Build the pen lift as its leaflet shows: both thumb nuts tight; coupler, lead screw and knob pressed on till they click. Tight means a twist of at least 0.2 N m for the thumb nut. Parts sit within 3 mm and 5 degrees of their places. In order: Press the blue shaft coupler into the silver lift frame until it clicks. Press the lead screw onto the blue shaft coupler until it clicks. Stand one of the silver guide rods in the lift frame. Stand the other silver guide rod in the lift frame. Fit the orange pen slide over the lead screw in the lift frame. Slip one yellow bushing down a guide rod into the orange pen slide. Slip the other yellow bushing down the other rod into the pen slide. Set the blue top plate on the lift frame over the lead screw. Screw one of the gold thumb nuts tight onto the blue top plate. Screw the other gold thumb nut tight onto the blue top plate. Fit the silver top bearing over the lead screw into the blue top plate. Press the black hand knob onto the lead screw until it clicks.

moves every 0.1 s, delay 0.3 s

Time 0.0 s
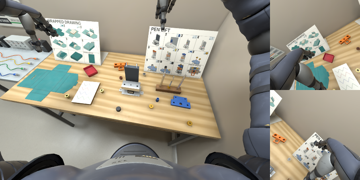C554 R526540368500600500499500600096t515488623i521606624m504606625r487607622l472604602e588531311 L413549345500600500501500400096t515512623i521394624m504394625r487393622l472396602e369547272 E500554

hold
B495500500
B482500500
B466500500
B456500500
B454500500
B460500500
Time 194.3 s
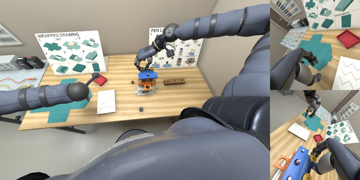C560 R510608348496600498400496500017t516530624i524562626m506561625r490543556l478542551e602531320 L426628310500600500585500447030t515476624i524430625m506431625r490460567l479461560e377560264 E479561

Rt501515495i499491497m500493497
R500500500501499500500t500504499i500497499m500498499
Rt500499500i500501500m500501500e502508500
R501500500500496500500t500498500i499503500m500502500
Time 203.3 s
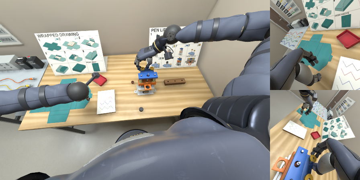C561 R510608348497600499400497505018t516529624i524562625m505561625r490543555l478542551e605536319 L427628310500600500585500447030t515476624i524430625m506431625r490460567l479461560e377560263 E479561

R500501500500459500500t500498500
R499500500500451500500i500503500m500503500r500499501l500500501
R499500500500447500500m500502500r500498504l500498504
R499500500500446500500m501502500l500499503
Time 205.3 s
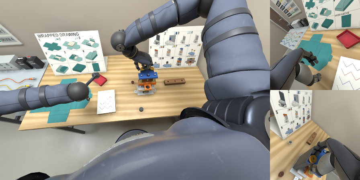C561 R510608348503600502595497530029t515525624i524569626m506569625r490540566l479540559e555526338 L427628310500600500585500447030t515476624i524430625m506431625r490460567l479461560e377560264 E479561

R501500499500448500500e554511489
R501500499500448501500e564522483
R501500500500447501500e568527475
R501500501501448501500
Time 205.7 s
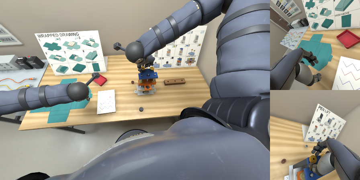C561 R510608348501600503552497585029t515525624i524569626m506569625r490540566l479540559e569524335 L427628310500600500585500447030t515476624i524430625m506431625r490460567l479461560e377560264 E479561

R501500501501452501500
R501500501500457500500
R500500502499467501500
R500499502500484502500
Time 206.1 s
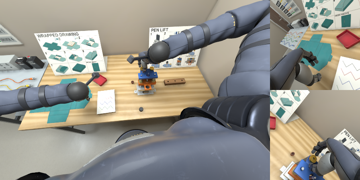C561 R510608347499600502464497593029t515525624i524569626m506569625r490540566l479540559e596532325 L426628310500600500585500447030t515476624i524430625m506431625r490460567l479461560e377560263 E479561

hold
hold
hold
hold
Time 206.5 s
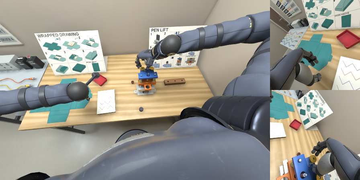C561 R510608347497600502425497566029t515525624i524569626m506569625r490540566l479540559e605534318 L427628310500600500585500447030t515476624i524430625m506431625r490460567l479461560e377560264 E479561

hold
R500501501
hold
hold
hold
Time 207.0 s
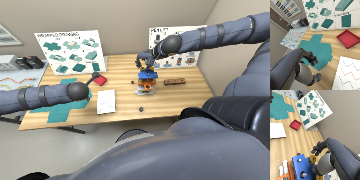C561 R510608348497600502425496566029t515525624i524569626m506569625r490540566l479540559e606534318 L427628310500600500585500447030t515476624i524430625m506431625r490460567l479461560e377560264 E479561

Rt500504500i500494500m500495500
hold
Rt500504500i500494500m500495500
Rt500499500i500494500m500495500
Rt500498500i500498500m500495500
Ri500499499m500498500
